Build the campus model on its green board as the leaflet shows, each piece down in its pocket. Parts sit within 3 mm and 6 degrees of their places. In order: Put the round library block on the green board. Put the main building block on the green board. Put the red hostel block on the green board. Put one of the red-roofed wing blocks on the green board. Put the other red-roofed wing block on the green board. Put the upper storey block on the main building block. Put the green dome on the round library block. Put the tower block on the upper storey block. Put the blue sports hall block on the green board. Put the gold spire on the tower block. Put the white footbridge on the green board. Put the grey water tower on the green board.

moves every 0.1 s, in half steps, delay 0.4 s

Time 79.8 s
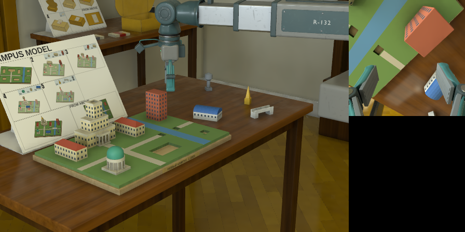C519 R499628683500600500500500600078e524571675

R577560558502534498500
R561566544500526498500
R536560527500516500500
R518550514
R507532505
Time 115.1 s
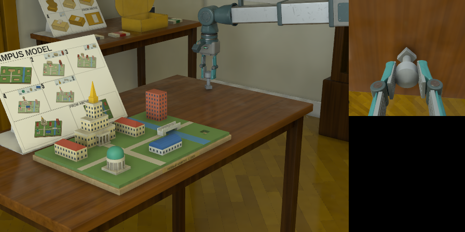C519 R531645784500600499415500553028e552585772

R488492366500482500500
R487494364500480500500
R487494364500480500500
R489494364500480500500
R489494362498480500500
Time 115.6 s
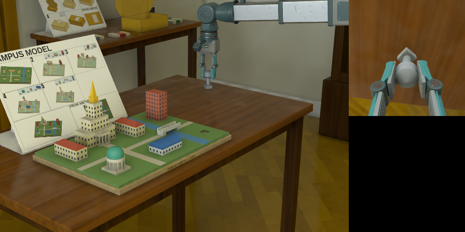C519 R529641762500600500410500543028e552582752

R489494362498480500500
R487492362498480500500
R487492364500480500500
R487492364500480500500
R487494364498480500500
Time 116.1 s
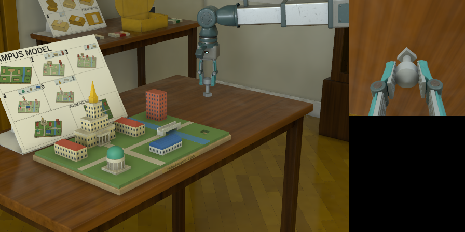C519 R527640733500600500404500529028e551581726

R487494364498482500500
R487494362498482500500
R489494362500480500500
R489494362500480500500
R489494364498480500500
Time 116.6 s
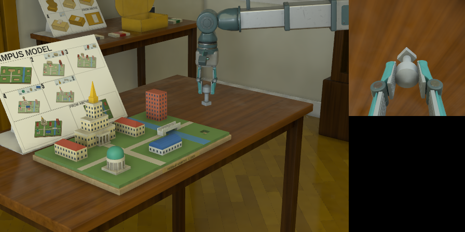C519 R525638703500600500401500515028e549579701

R488494366498480500500
R489494372498482500500
R491502388500484500500
R492510410500488500500
R494520442498492500500
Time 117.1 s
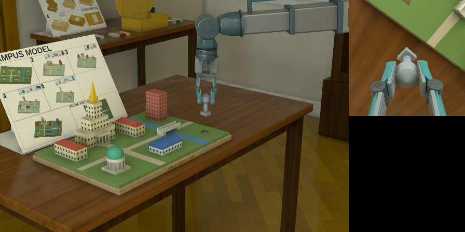C519 R522637674500600500400500500028e547578676

R498526470
R499520490
R500512498
hold
hold
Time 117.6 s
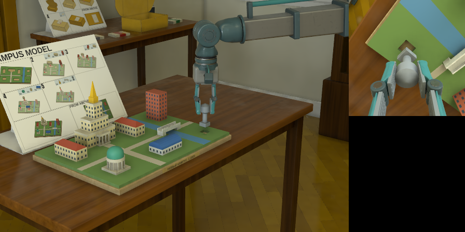C519 R521639656500600500400500492028e546580661

hold
R500504500
R500510500500498498500
R500516500
R500520500
R500516500
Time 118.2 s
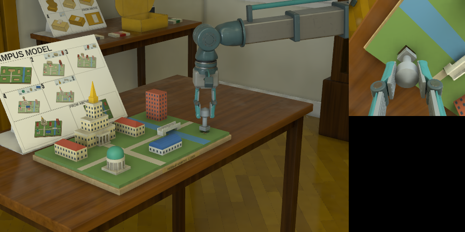C519 R521641656500600499400499492028e546582660

R500512500500500500516
hold
hold
hold
hold
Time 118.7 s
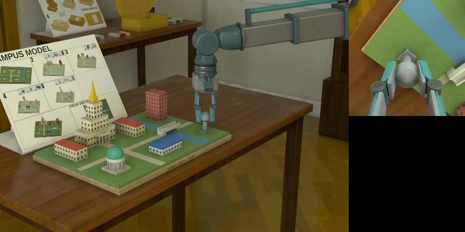C519 R521644656500600499400500491028e545585660

hold
R500498500
R500484500
R500466500500500500540
R500442500500500500540
R500426500500500500540
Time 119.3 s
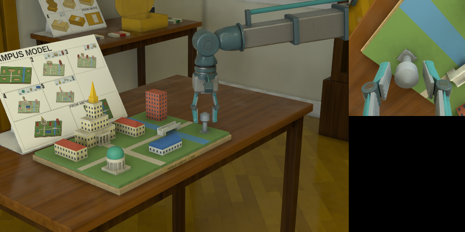C519 R521645656500600499400500491044e545585660

R500418500500500500540
R500420500500500500534
R500432500
R500448500
R500468500
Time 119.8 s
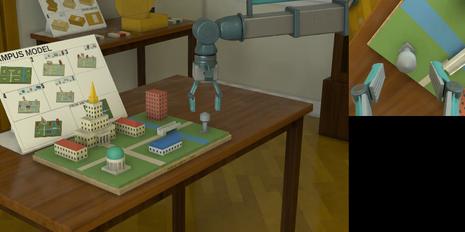C519 R521633656500600499400500491075e545575661

hold
hold
R500500500
hold
hold
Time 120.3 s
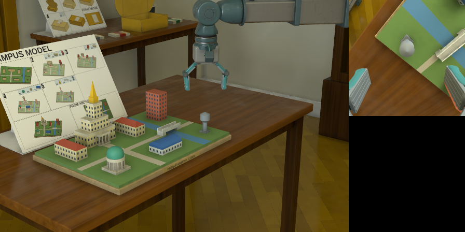C519 R521622656500600499400500491096e545566661

hold
hold
hold
hold
hold
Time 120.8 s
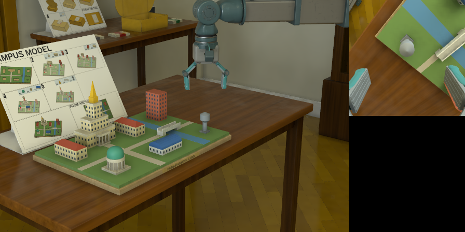C519 R521622656500600499400500491096e545566661

hold
hold
hold
hold
hold
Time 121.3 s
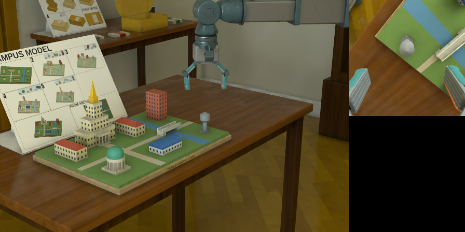C519 R521622656500600499400500491096e545566661

done
